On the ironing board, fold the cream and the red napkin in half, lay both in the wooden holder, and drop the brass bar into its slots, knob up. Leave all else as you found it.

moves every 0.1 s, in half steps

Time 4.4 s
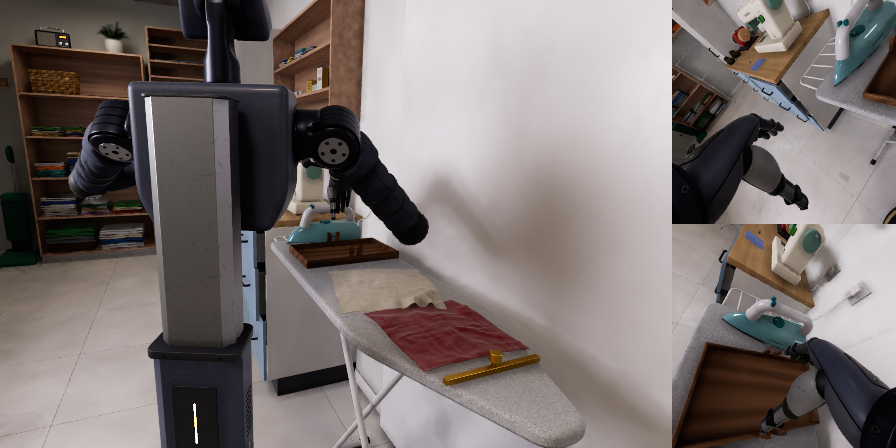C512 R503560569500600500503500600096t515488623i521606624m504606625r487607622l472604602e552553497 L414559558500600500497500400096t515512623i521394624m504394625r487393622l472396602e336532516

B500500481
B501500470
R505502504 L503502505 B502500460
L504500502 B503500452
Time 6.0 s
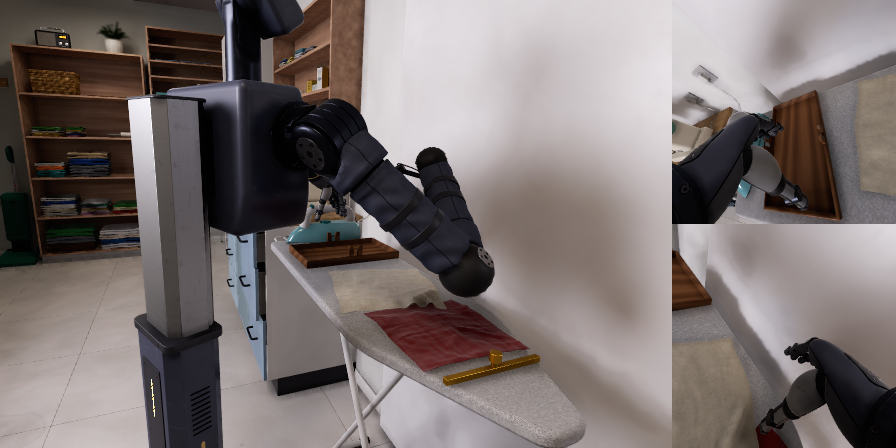C512 R575559500500600500571500571096t515488623i521606624m504606625r487607622l472604602e562553416 L503559553500600500429500429096t515512623i521394624m504394625r487393622l472396602e415532575

B502500448
B502500456
B502500465
R499500503 L497500502 B502500475
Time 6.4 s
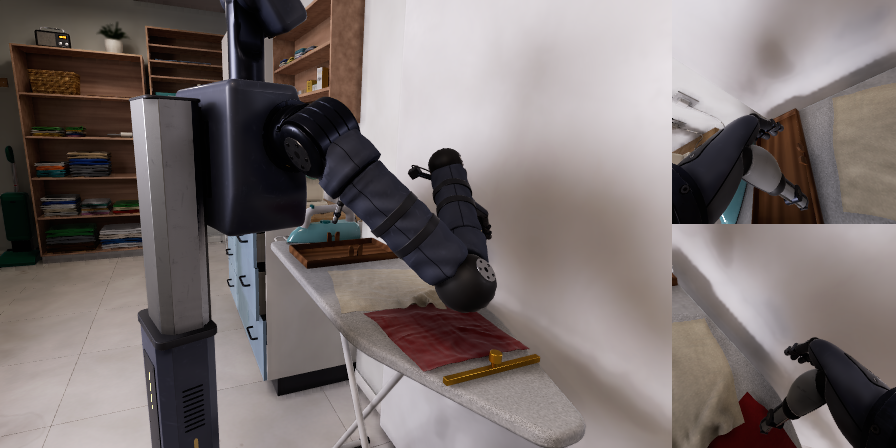C512 R581559485500600500578500562096t515488623i521606624m504606625r487607622l472604602e557553401 L515559547500600500422500438096t515512623i521394624m504394625r487393622l472396602e434532579

B501500485
R498500504
hold
R498498501
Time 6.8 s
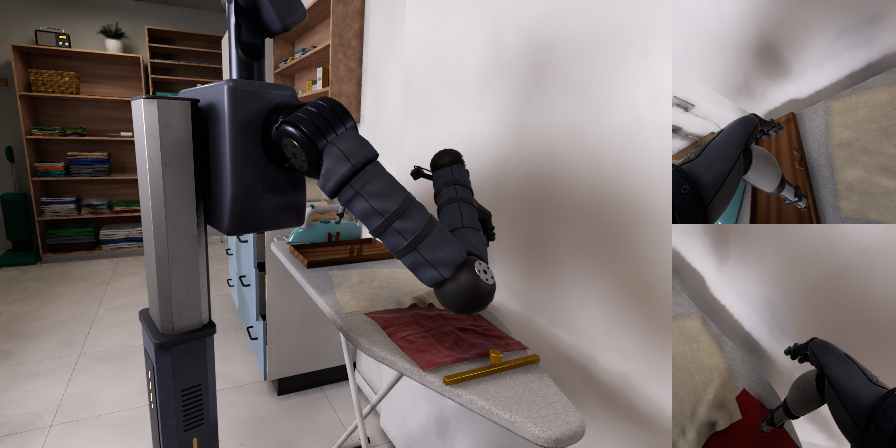C512 R582559482500600500580500560096t515488623i521606624m504606625r487607622l472604602e556553398 L518559545500600500420500440096t515512623i521394624m504394625r487393622l472396602e437532580

hold
hold
L500500500
hold
hold
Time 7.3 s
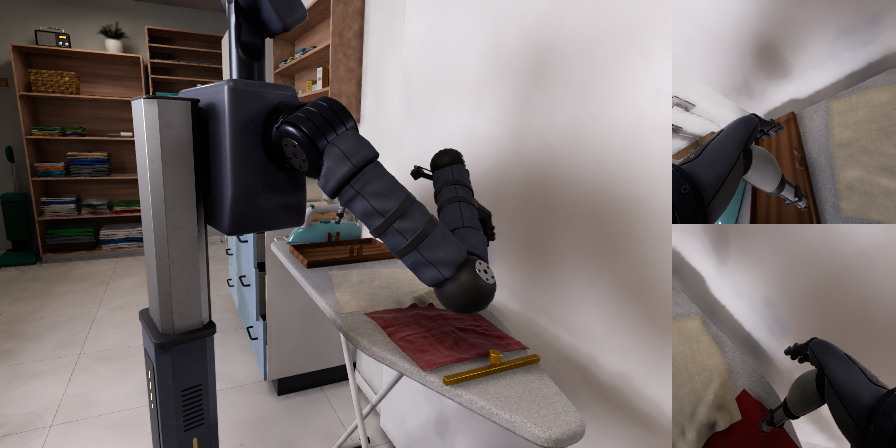C512 R582559482500600500580500560096t515488623i521606624m504606625r487607622l472604602e556553399 L518559545500600500420500440096t515512623i521394624m504394625r487393622l472396602e437532580

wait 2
Li501500500r500513502l500503502
Li502500500m501500500r500540494l502524507
Lm502500500r502562468l506556494
Li502500500r503552450l507562465
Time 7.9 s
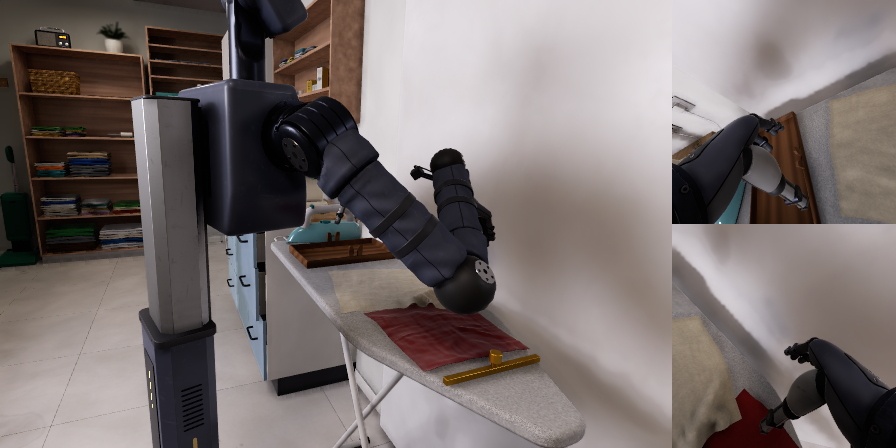C512 R582559482500600500580500560096t515488623i521606624m504606625r487607622l472604602e556553399 L517559545500600500420500440096t515512623i523395624m505394625r487434615l474422609e437532580

Lr502526453l504540454
Lr501505473l502511463
Ll501500487
Ll500499496
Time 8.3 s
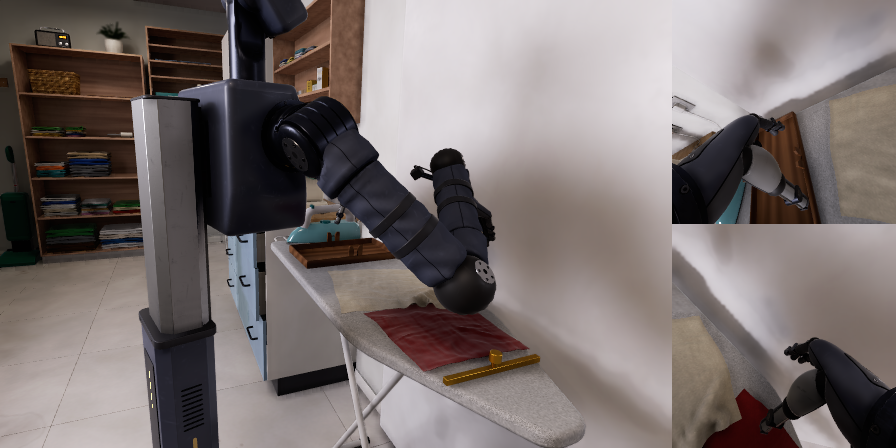C512 R582559482500600500580500560096t515488623i521606624m504606625r487607622l472604602e556553399 L517559545500600500420500440096t515512623i524395624m506394625r490460568l478462563e437532580

Lr500500499l500499498
Ri501500500r500487501l500497502 Lr500500499
Ri502500500m501500500r500460494l502476507
Rm502500500r502439468l506444494
Ri502500500m502500500r503448451l507438465
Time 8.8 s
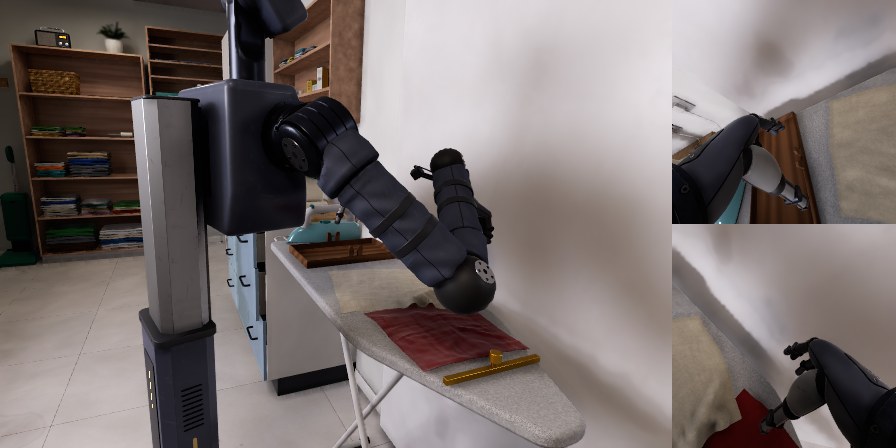C512 R582559482500600500580500560096t515488623i523605624m505606625r487566615l474578609e556553399 L518559545500600500420500440096t515512623i524395624m506394625r490460566l478461560e437532580

Rr502474452l505460454
Rr501495473l502489463
Rr500500490l500500487
Rt500501501i500497501m500498500r500500497l500501494 Lt500498501i500503501m500502500
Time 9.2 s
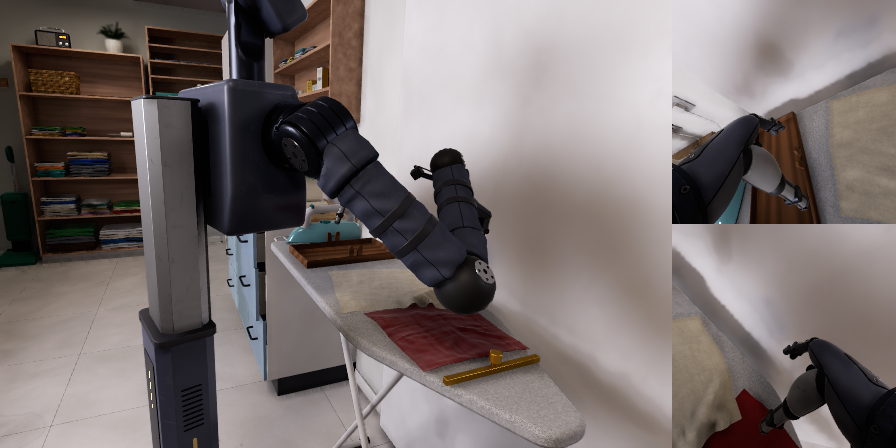C512 R582559482500600500580500560096t515488623i524605624m506606625r490540567l479538562e556553399 L518559545500600500420500440096t515512623i524395624m506394625r490460566l478461560e437532580

R499502503500498500500t500510501i500487501m500490500 L500502496500504500500t500490501i500513501m500510500
R498504504500494500500t500511501i500485501m500488500 L499504491500512500500t500489501i500515501m500512500
R494506509500488500500t500515501i500488500m500488500 L497508483500524500500t500486501i500512500m500512500
R492510514500482500500t500513500i500490499m500488500 L494510475500536500500t500488500i500510500m500512500
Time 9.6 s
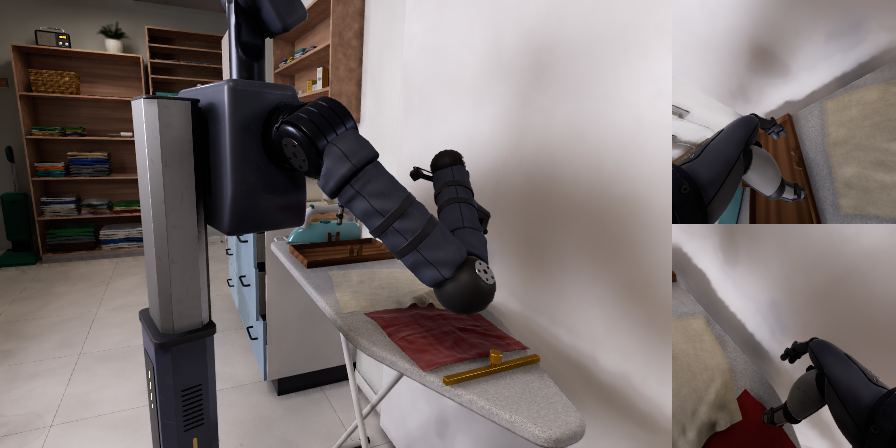C512 R581560483500600500577500564078t515499624i524591626m506595625r490540566l478539559e556553398 L517560543500600500415500448078t515501624i524409626m506405625r490460566l478461560e435532580

R492514517500476500500t500513500i500489500m500488500 L492514469500544500500t500488500i500511500m500512500
R491516520500474500500t500506500i500495500m500488500 L494516464500550500500t500489500i500504500m500512500
R489516521500474500500t500505500i500495500m500495500 L493516462500552500500t500495500i500504500m500505500
R489516521500474500500t500501500i500499500m501500500 L493516462499552498500t500496500i500502500m500504500
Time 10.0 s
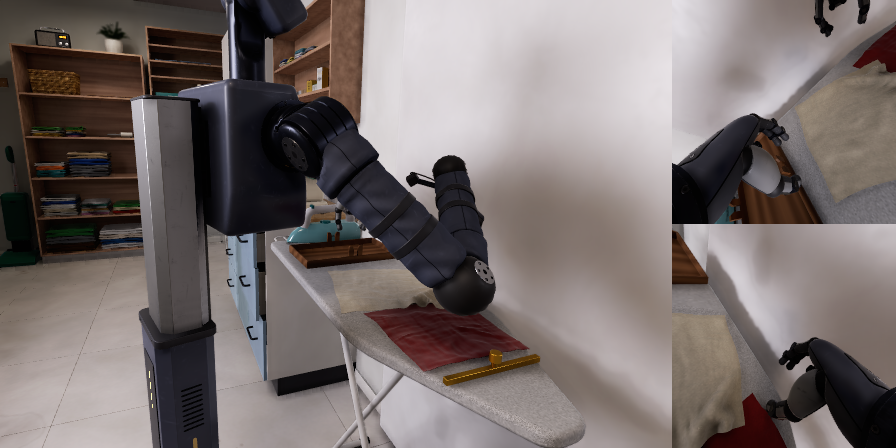C512 R579563487500600500564500577056t515510624i524582625m506581625r490540566l478539559e555553398 L516563536499600501402500482055t515488625i524417626m506419625r490460566l478461560e430531581

R489516521502474499500t500509500i500495500m500498500r500500499l501501499 L493516462499552498500t500497500i500504500l501500499
R489516521502474499500t500502500i500499500m500498500r501500500l501501500 L494516464500552500500t500501500i500501500m500501500
R489516521501472502500t500507499i500496499m500495499r500500499l500500499 L494516464498552501500t499500500
R489516521501472502500t500498500i500501500m500499500r500500501l500500501 L494518464498552501500
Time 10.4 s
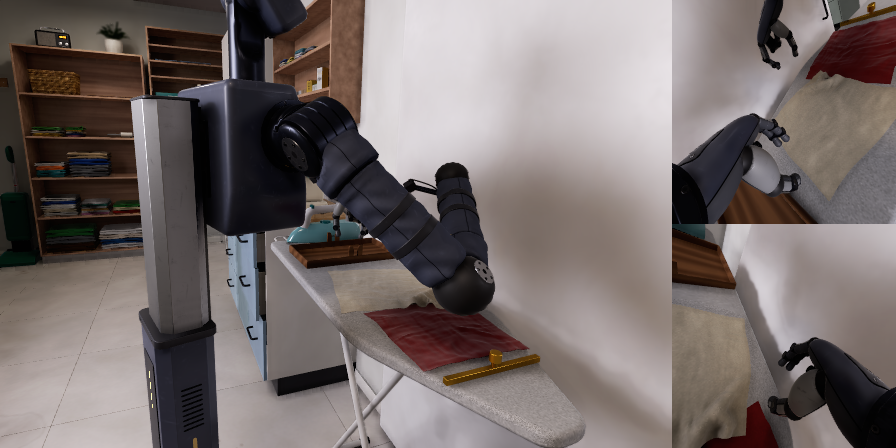C512 R576567492500600500546500589048t515516624i524578625m506580625r490540566l479539559e556553399 L515567527500600500402500522052t515487625i524420626m506420625r490460566l479461559e428531581

R489516521500474500500 L495518463500552500500t500499500e509494504
R489516521500474500500 L494516461499552498500
R491516520500474500500 L493516462499552498500
R491516520500474500500 L493516462500554500500
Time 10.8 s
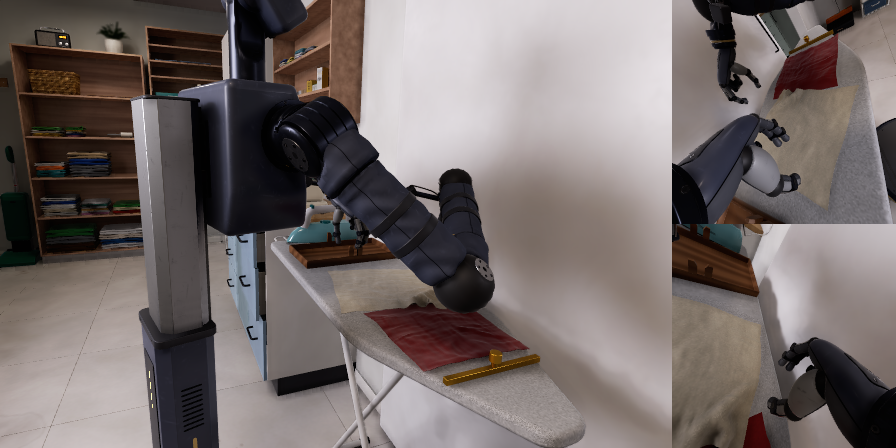C512 R574571497500600500528500596050t515514624i524579625m506579625r490540566l479539560e556553401 L514571519500600500419500558051t515486625i524420626m506420625r490460566l479461559e431530581

R489516521500474500500 L494516464500554500500
R488518519500474500500 L494516464500552500500
R489516521503474501500 L494518464500552500500
R489518521500474500500 L494518464500552500500
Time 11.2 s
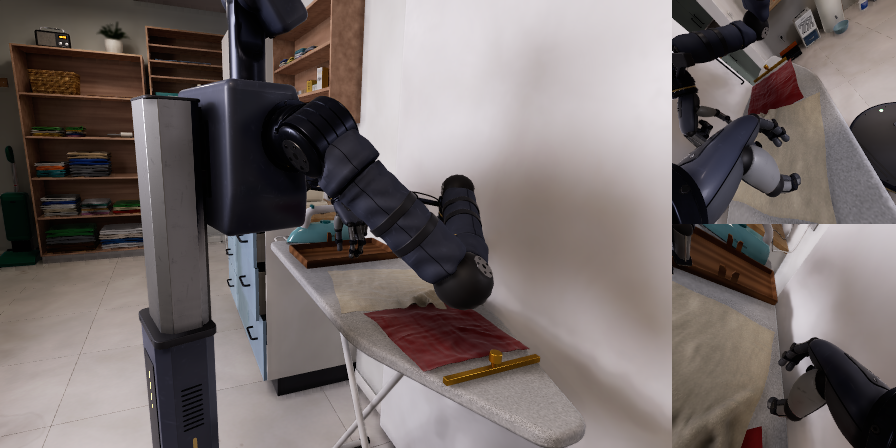C512 R572574501500600500508500600050t515514624i524579625m506579625r490540566l479539560e557553404 L512574511500600500448500586051t515486625i524420626m506420625r490460566l479461559e439532580

R491524520500476500500 L493524462500548500500
R491532520500478500500 L494534464500542500500
R489542516500482500500 L494542468500532500500
R491546515500488500500 L495546473500524500500
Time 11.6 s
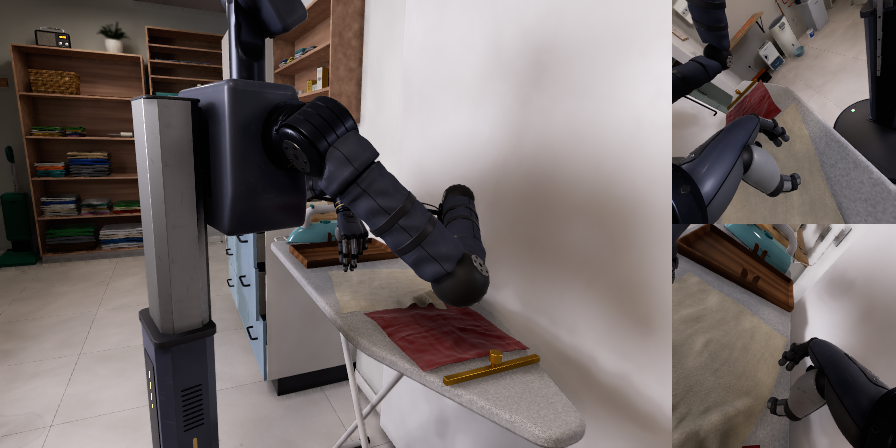C512 R570581505500600500491500600050t515514624i524579625m506579625r490540566l479539560e556554408 L511582503500600500478500597051t515486625i524420626m506420625r490460566l479461559e447536576

R493540511500492500500 L495540477500516500500
R495528508 L497528483500510500500
R498516504500498500500 L497516492
hold
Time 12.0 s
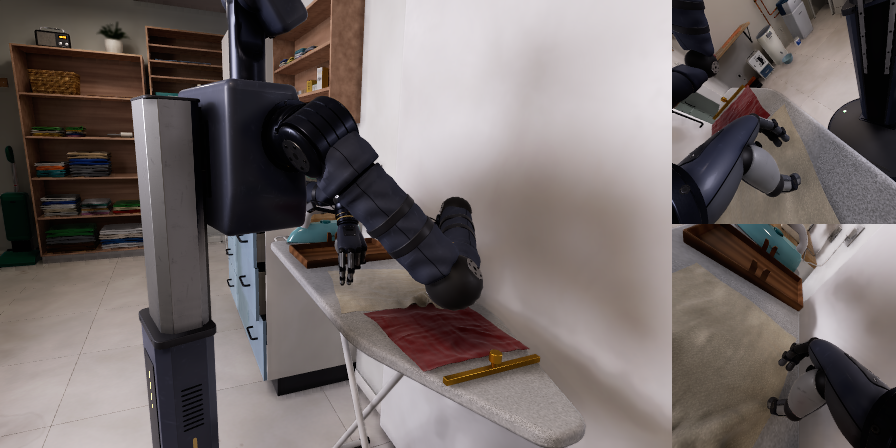C512 R568588507500600499487501599050t515514624i524579625m506579625r490540566l479539560e555556409 L511588499500600500486500599051t515486625i524420626m506420625r490460566l479461559e450539573

hold
hold
hold
R499508498 L502508499
R496518498 L502518499
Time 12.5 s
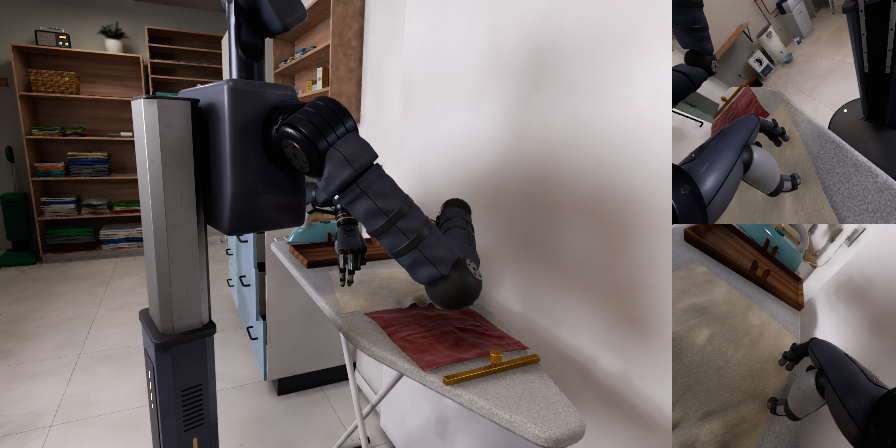C512 R568589507500600500487500599050t515514624i524579625m506579625r490540566l479539560e555556409 L511589499500600500486500599051t515486625i524420626m506420625r490460566l479461559e450540573

R496526498 L502524499
R497526499 L500526500
R497520499 L499522498
R498512501 L500514500
